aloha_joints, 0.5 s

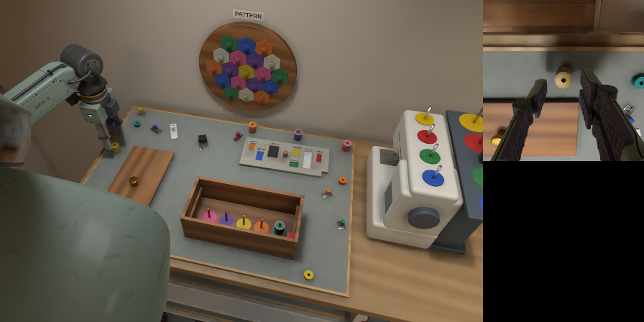R joints -79 91 83 101 -91 -97 68, 675 244 71, 1 1 -100, 100 0 1, 40. Torso joints 604. Base. Camera 70 -277 788, 64 15 -76, 23 -97 0
[-1.380, 1.580, 1.441, 1.771, -1.596, -1.688, 1.179, 0.33, 0.604, 0.000, 0.000, 0.000]

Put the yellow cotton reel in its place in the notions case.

[-1.383, 1.541, 1.500, 1.774, -1.548, -1.640, 1.183, 0.13, 0.604, 0.000, 0.000, 0.000]
